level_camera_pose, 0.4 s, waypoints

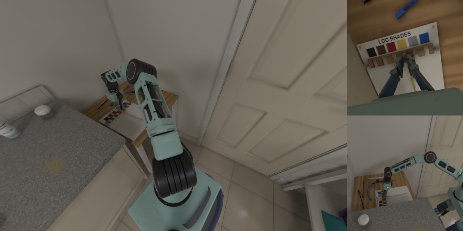R -414 645 633, -13 99 6, 48 0 88, 13. Base. Camera 692, 0 76 65, 100 0 0
R397661408487599506548500588013 B500500500

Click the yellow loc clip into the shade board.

R396664409488599507547500588000
